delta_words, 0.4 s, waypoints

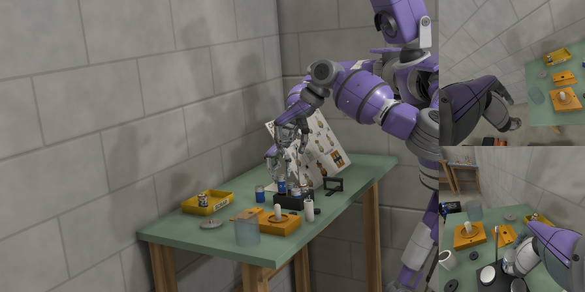R 157 535 1704, 14 92 -37, -98 8 -16, 15, tips 15 26 124, 15 68 125, 7 45 63, -10 43 56. L 156 347 1334, -1 100 1, 98 1 -21, 20, tips 15 -23 124, 15 -72 126, 6 -43 74, -10 -41 66. Base. Camera 643, -2 23 97, 99 11 0

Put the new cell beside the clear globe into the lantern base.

R down 25 close 15t502517496i502482495m500500500r500500500 L right 0 cw 1 close 1t500500500i500500500m500500500r500500499 B500500500
